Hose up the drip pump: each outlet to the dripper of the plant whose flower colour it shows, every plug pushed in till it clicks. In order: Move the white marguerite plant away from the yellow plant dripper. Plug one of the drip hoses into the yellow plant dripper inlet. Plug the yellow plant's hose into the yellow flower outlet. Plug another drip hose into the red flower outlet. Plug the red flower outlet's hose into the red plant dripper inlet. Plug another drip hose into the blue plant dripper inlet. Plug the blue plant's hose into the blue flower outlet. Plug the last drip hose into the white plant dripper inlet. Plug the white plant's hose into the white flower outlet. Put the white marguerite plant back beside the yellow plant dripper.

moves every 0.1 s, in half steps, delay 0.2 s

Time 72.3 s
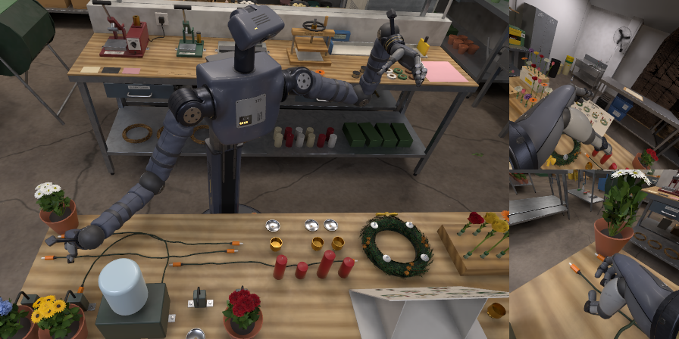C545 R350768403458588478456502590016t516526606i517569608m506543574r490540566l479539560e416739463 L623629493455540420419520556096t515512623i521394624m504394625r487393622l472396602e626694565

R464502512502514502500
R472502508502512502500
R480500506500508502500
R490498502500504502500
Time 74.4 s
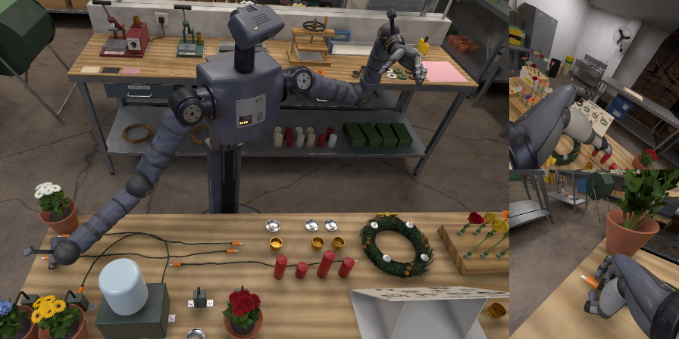C545 R336780404454588485469500595016t516526606i517569608m506543574r490540566l479539560e411730452 L623629493455540420419519556096t515512623i521394624m504394625r487393622l472396602e626694565

hold
R500498500t501504500i501496500
R500498498t501505500i501495500
Ri501495500
Ri500495500
Ri500495500
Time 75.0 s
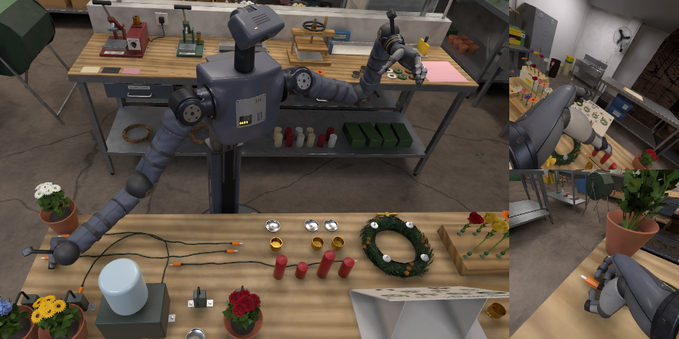C545 R336780403454588485469500595009t517530606i518564608m506543574r490540566l479539560e411730451 L623629493455540420419520556096t515512623i521394624m504394625r487393622l472396602e626694565

Rt500501500i500495500
Rt500502500i501495500
R498498500t500504500i501495500
R500488500t501504498i501496497
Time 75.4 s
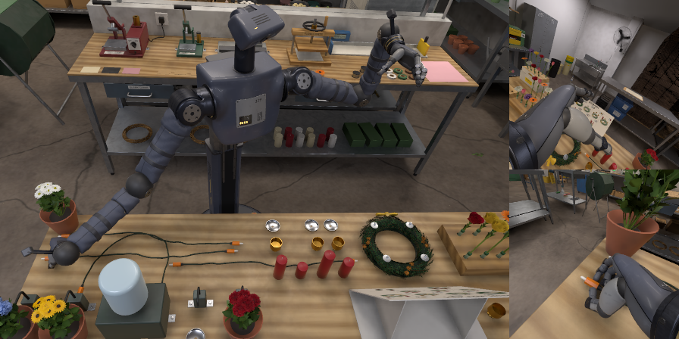C545 R336780403454588485469500595006t517531606i518560608m506543574r490540566l479539560e411730451 L623629493455540420419520556096t515512623i521394624m504394625r487393622l472396602e626694565

R502478502500498500500t502514493i503487491m500500497r500500498l500501498
R512466508498492498500t503523486i504479484r500500497l501500497
R526458514496486498500t503525483i505477482m500500497l501501497
R540450524496478496500t503524484i505477484m500500497r500500497l501501497e508538568
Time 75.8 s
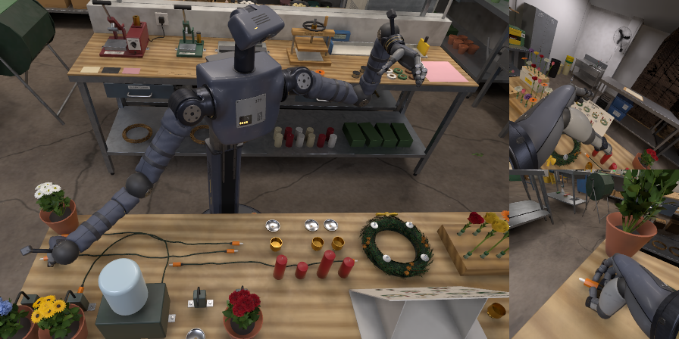C545 R337776404455588484467500594003t518532607i518558608m506543572r490540564l479539558e411732454 L623629493455540420419519556096t515512623i521394624m504394625r487393622l472396602e626694565

R550446530496472496500t503527482i505475482m500500497r500500497e507538580
R560444536496468496500i505475481m500500497l500500498e511534586
R570446543494466494500m500500497r500500497l500500498e517530586
R576454547494466492500t504526480i506475479m500500497l500500498e521526586
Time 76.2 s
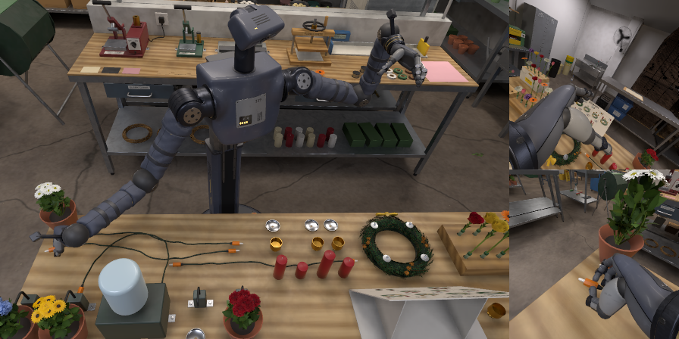C545 R346766408460588474452504588003t518533607i519558609m506543569r490540561l479540555e413740471 L623629493455540420419519556096t515512623i521394624m504394625r487393622l472396602e626694565

R582462551496468492500e523522584
R584466553496468492500t504526481m500500497r500501498l500501498e525516582
R586470551496468492500e529512580
R588478539496466492500e529508570
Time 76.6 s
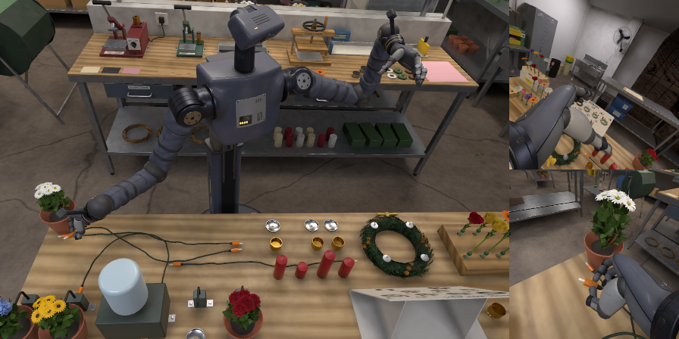C545 R365755419474589461430511571003t518533607i518558609m507543565r490540558l479540553e419744489 L623629493455540420419519556096t515512623i521394624m504394625r487393622l472396602e626694565

R592486523496466492500m500501499r499501499l500501499e530506558
R592496501498464490500e526504538
R592506481498464490500e522504520
R592512469498464492500t504525482i506476481m500501499r500501499e520506508
